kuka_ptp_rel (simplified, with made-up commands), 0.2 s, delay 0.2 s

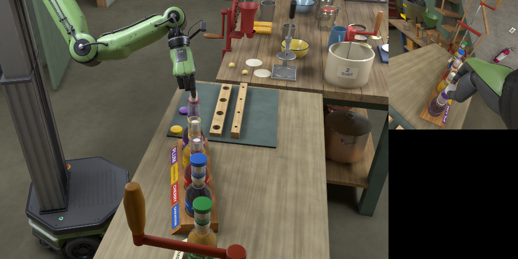R joints 21 39 91 -104 90, 497 -513 270, 17 -3 -98, -15 -99 0, 9, tips 15 30 124, 16 62 125, 7 45 63, -10 42 56. Torso joints 869. Base. Camera 306 -1609 941, 14 79 -59, 98 -18 -1

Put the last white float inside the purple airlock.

PTP_REL {A1 -0.73, A2 -0.11, A3 -0.42, A4 1.40, A5 -0.15}
GRIP(0.0)
